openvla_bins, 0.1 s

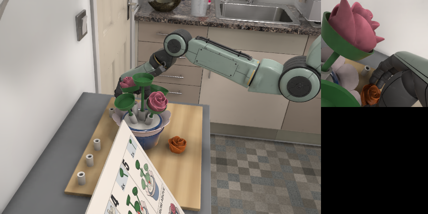R -90 -1 1059, -9 89 44, -92 -24 31, 47, tips 19 21 149, 31 87 150, 8 87 150, -13 48 80. Camera 603, 5 -85 -52

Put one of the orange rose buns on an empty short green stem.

128 127 128 128 128 128 101 128 128 128 128 129 128 128 128 128 128 128 128
